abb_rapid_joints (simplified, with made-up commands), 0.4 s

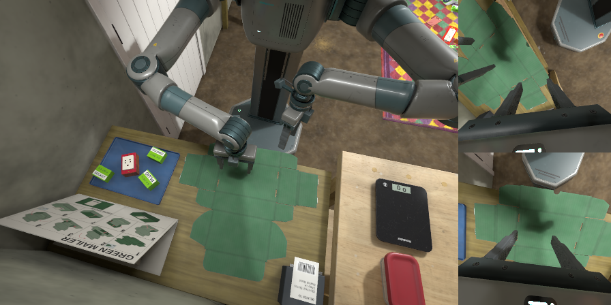R joints 81 15 -87 92 -99 91 -112, 603 -3 94, -1 -1 -100, -14 99 -1, 91. L joints 99 38 -103 137 -101 82 -8, 462 147 154, 18 1 -98, -93 31 -17, 66. Torso joints 727. Base. Camera 897 99 896, -39 -16 -91, -32 95 -3
T_ROB_R: MoveAbsJ [80.9,15.3,-87.2,91.6,-98.7,91.1,-111.8], v10, fine, tool0;
T_ROB_R: g_MoveTo 91.0;
T_ROB_L: MoveAbsJ [98.9,37.6,-102.7,136.6,-101.0,82.2,-8.2], v10, fine, tool0;
T_ROB_L: g_MoveTo 65.9;
Set_torso [726.7];
Set_base [0.0,0.0,0.0];

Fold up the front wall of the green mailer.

T_ROB_R: MoveAbsJ [75.8,14.2,-90.3,88.2,-103.9,86.0,-113.3], v200, fine, tool0;
T_ROB_L: MoveAbsJ [91.4,31.8,-105.4,135.3,-112.5,83.8,15.1], v150, fine, tool0;
T_ROB_L: g_MoveTo 61.4;
